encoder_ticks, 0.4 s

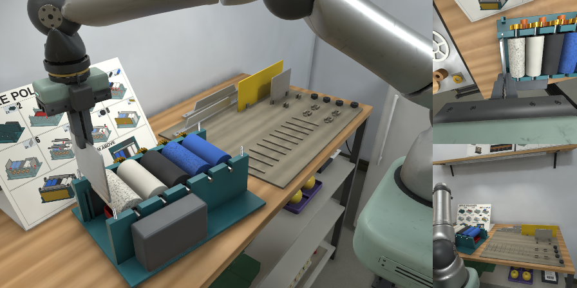R joints -29 53 23 50 -18 80 58, 575 421 1075, 0 0 -100, -20 -98 0, 4. Torso joints 574. Base. Camera 38 723 1408, 52 -68 -52, -79 -61 0
1721,2648,2307,2620,1840,2954,2709,4,574,0,0,2048

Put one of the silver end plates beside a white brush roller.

1723,2660,2301,2650,1839,2916,2713,0,574,0,0,2048
